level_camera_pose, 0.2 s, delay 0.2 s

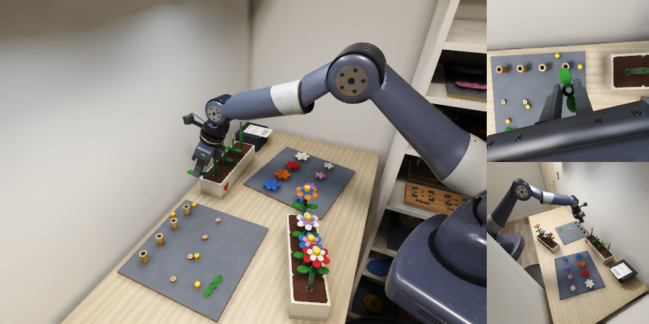R -140 538 732, -38 92 8, 21 0 98, 20. Base. Camera 733, 0 57 82, 100 1 0
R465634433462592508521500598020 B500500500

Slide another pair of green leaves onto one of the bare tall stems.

R473625457464592514536500593010
